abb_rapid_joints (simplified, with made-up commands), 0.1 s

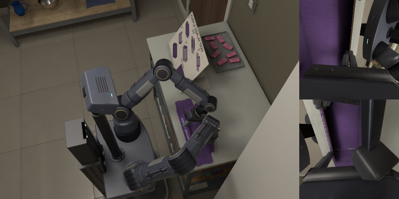R joints -9 37 17 94 -30 66 -49, 453 -74 45, -8 0 -100, 100 0 -8, 110. L joints -11 49 12 83 -11 88 -58, 393 61 28, -58 0 -81, -81 1 58, 2. Torso joints 446. Base. Camera 118 -613 1545, 6 51 -86, 97 -23 -6
T_ROB_R: MoveAbsJ [-9.4,37.5,17.4,93.9,-29.5,66.3,-48.8], v10, fine, tool0;
T_ROB_R: g_MoveTo 110.0;
T_ROB_L: MoveAbsJ [-11.1,49.5,11.5,83.4,-11.2,88.2,-57.6], v10, fine, tool0;
T_ROB_L: g_MoveTo 2.0;
Set_torso [445.7];
Set_base [0.0,0.0,0.0];

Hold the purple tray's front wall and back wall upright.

T_ROB_R: MoveAbsJ [-10.4,35.6,16.5,98.5,-32.3,60.8,-45.8], v200, fine, tool0;
T_ROB_L: MoveAbsJ [-11.5,47.9,11.4,85.8,-11.9,85.0,-56.7], v100, fine, tool0;
T_ROB_L: g_MoveTo 0.0;
Set_base [-0.1,-0.1,0.0];
